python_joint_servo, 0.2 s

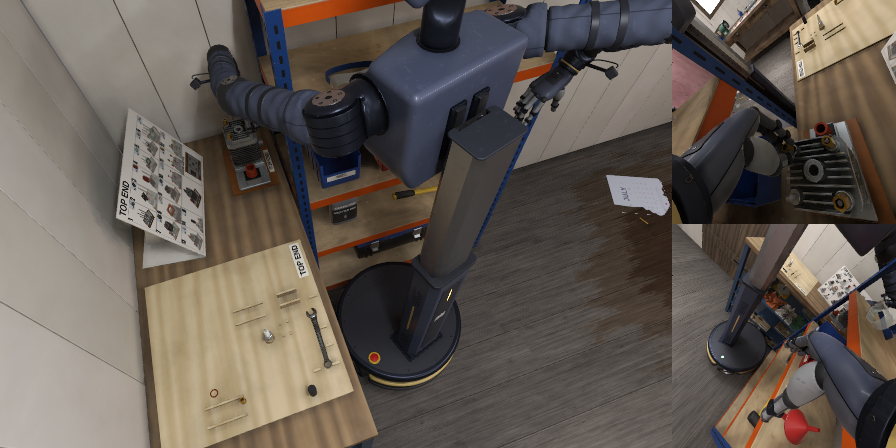R joints 72 143 -118 115 124 -70 -132, 18 -466 242, 0 0 -100, 13 99 0, 96, tips 15 -12 123, 21 106 124, 4 106 125, -13 107 122, -28 104 102. L joints 71 16 -86 34 96 -108 -158, 561 225 188, 0 -1 -100, 100 6 0, 3, tips 16 -35 124, 24 -56 125, 6 -51 124, -10 -42 56, -22 -41 51. Torso joints 932. Base. Camera -430 560 1135, 47 -30 -83, -59 -81 -4
right.servo_j([1.258, 2.493, -2.057, 2.013, 2.156, -1.217, -2.301])
right.gripper.move(0.096)
right.move_thumb(0.015, -0.012, 0.123)
right.move_index(0.021, 0.106, 0.124)
right.move_middle(0.004, 0.106, 0.125)
right.move_ring(-0.013, 0.107, 0.122)
right.move_little(-0.028, 0.104, 0.102)
left.servo_j([1.246, 0.277, -1.508, 0.593, 1.669, -1.891, -2.752])
left.gripper.move(0.003)
left.move_thumb(0.016, -0.035, 0.124)
left.move_index(0.024, -0.056, 0.125)
left.move_middle(0.006, -0.051, 0.124)
left.move_ring(-0.010, -0.042, 0.056)
left.move_little(-0.022, -0.041, 0.051)
torso.move(0.932)
base.move(0.000, 0.000, 0.000)

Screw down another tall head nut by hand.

right.servo_j([1.259, 2.493, -2.059, 2.011, 2.156, -1.217, -2.303])
left.servo_j([1.247, 0.278, -1.508, 0.601, 1.667, -1.892, -2.732])
left.gripper.move(0.000)
left.move_thumb(0.015, -0.042, 0.122)
left.move_index(0.023, -0.052, 0.123)
left.move_middle(0.006, -0.050, 0.123)
left.move_little(-0.021, -0.041, 0.051)
